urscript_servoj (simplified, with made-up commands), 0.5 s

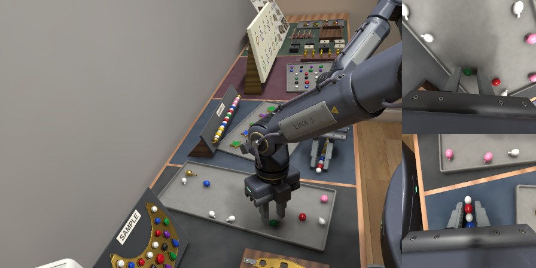R joints 27 37 53 124 -28 31 -50, 349 -11 857, -2 57 -82, 100 4 0, 23. L joints -12 17 -10 114 -22 52 -19, 396 227 872, 0 0 -100, -58 -82 0, 31. Torso joints 426. Base. Camera 205 719 1440, 49 -69 -53, -85 -50 -14
right: servoj([0.4798, 0.6409, 0.9255, 2.1650, -0.4880, 0.5437, -0.8712])
right: rq_move(203)
left: servoj([-0.2042, 0.2960, -0.1784, 1.9897, -0.3879, 0.9065, -0.3348])
left: rq_move(182)
set_torso([0.426])
set_base([0.000, 0.000, 0.0000])

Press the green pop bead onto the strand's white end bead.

left: servoj([-0.1506, 0.2582, -0.1022, 1.9668, -0.3990, 0.9714, -0.7745])
left: rq_move(201)
set_base([0.000, 0.000, -0.0001])
